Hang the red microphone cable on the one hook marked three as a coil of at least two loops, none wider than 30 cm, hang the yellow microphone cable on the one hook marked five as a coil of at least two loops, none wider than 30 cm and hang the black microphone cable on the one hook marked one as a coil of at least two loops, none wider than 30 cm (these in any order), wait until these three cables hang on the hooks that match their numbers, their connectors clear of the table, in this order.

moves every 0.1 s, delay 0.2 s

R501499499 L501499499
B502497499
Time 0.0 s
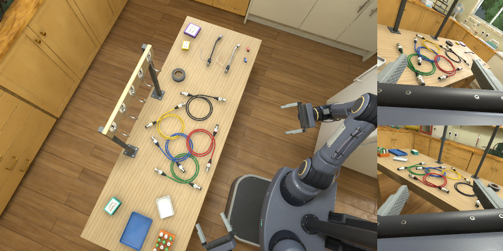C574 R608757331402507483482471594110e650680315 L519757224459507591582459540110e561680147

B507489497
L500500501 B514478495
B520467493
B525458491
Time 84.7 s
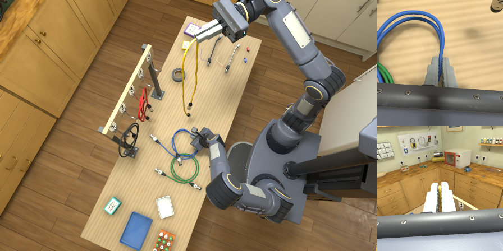C574 R504634351414505450450500587005e606666332 L503799322457583536563500577005e527690251

hold
hold
hold
hold
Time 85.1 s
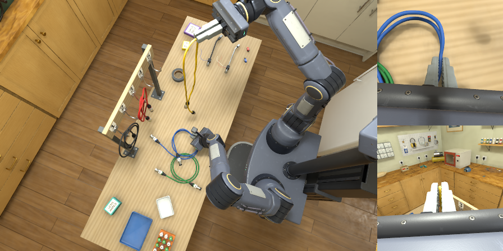C574 R504634351414505450450500587005e606666332 L503799322457583536563500577005e527690251

hold
hold
hold
hold
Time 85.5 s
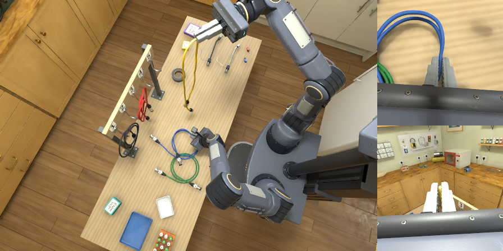C574 R504634351414505450450500587005e606666332 L503799322457583536563500577005e527690251

hold
hold
hold
hold
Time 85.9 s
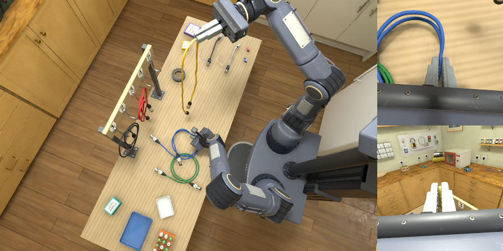C574 R504634351414505450450500587005e606666332 L503799322457583536563500577005e527690251

hold
hold
hold
hold
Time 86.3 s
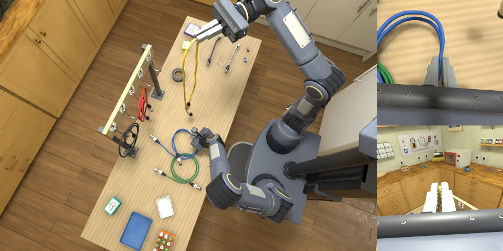C574 R504634351414505450450500587005e606666332 L503799322457583536563500577005e527690251

hold
hold
hold
hold
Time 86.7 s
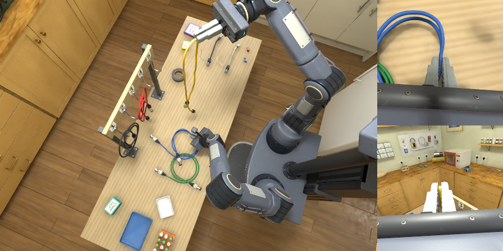C574 R504634351414505450450500587005e606666332 L503799322457583536563500577005e527690251

hold
R511499497502500500500 L495501498500498500500
R520500495503500500500 L490502496499496500500
R525500494504500501500e522497494 L487502496499495500500
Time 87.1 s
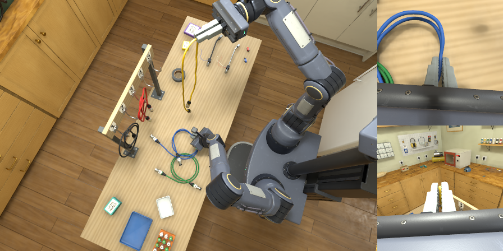C574 R504634351414505450450500587005e606666332 L503799322457583536563500577005e527690251

R524501494504500501500e520498493 L487502496500495500500
R523501494503500500500e520498494 L487504496500495500500
R523501494503499500500 L489505497500496501500
R524501494504499500500 L494507498500497501500
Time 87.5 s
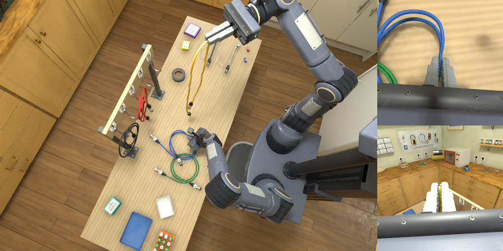C574 R512634349413507451450496587005e615665330 L498800321455583532558500581005e526692251

R524501494504500500500 L497508498500499500529
R523501493503500500500 L500505499
R523501493503500501500 L500502499500500500500
R523501494504499501500
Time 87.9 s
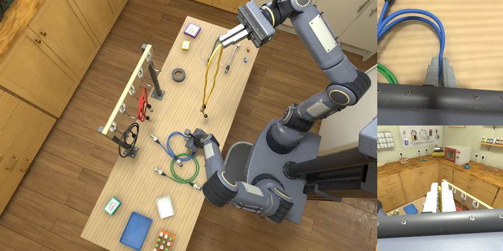C574 R523635346413510451450491586005e625665326 L494803320453583530555500584009e524695253

R523503494504499500500
R521509495506500501500 L501499500
R516516497509500501500 L501497500
R506524500511499501500 L501490500
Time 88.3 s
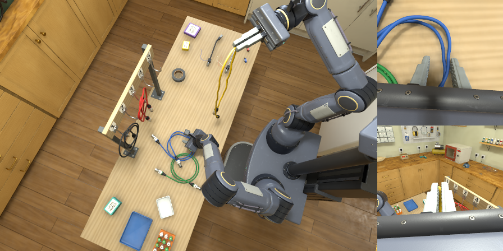C574 R531636344414511451450486585005e629665322 L494804320453583530555500584034e524695253

R495529504512499501500 L501481499
R489531506512500501500 L503474498500501500500
R488531507513500502500 L505470495500503500500
R489530508513500502500 L511467489500507501500
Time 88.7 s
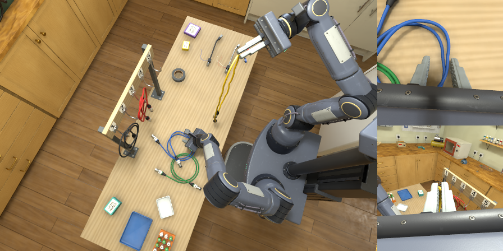C574 R534645345414517453450473582005e631666317 L494800320453583530555500584034e526692251

R488530510512500501500 L517465483501510501500
R488529511512500501500 L519465481501511501500
R488529514512500502500 L518468482500511500500
R489529516512500501500 L516473485500510500500
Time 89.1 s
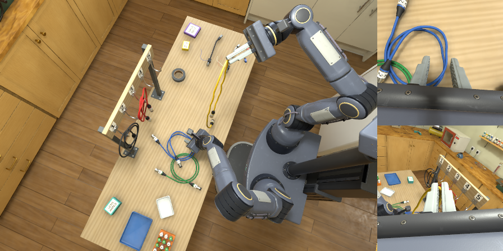C574 R528659348413524456450457576005e629666317 L498786316455582535562500578034e535682241

R488528517512500501500 L512480488500508500500
R487527516512500502500 L507489493
R485527515512500502500
R484526513513500501500 L501500500500500500500
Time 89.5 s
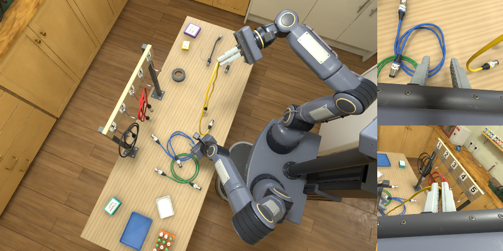C574 R522673356413530461451442565005e626665323 L505774309461582542573501568034e546676227

R482526511513500501500
R481524509513500502500
R479524508513500502500
R476523507512500502500
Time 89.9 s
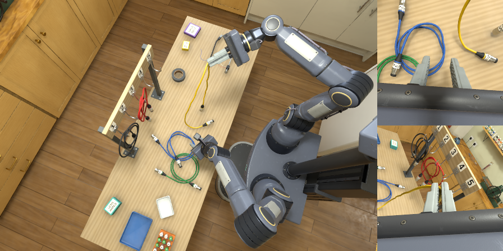C574 R514685361412535467452430553005e622664328 L505774309461582542573500568034e546676227

R475521506511500502500
R474519504510500501500
R472517503509500501500e469503495
R470515502508500501500
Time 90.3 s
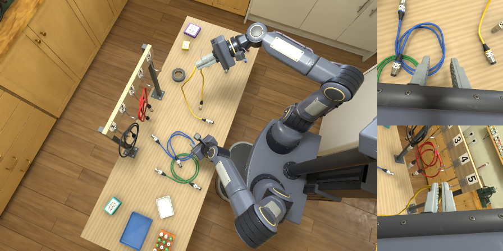C574 R505694364412538472454422541005e617665331 L505774309461582542573501568034e546676227

R470513501507500501500
R473510501506500501500
R477508500504500501500 L501499500
R487505499502501501500
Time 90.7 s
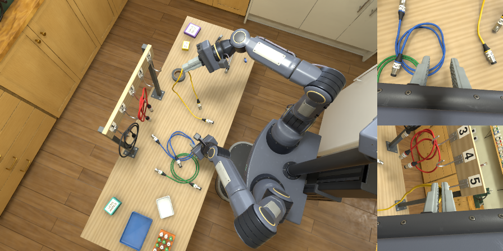C574 R492701366411540477454417531005e604666330 L505774309461582542573501568034e546675227

R496501500
hold
hold
hold
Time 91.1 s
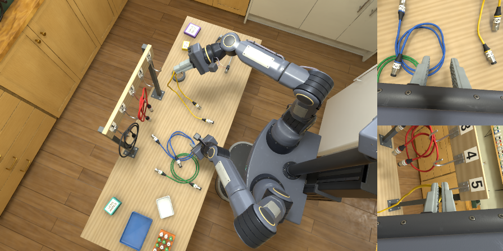C574 R485703366411540479455415528005e598668329 L505774309461582542573500568034e546675227

hold
R501499499
R496499500500502500500
R488500502500507500500
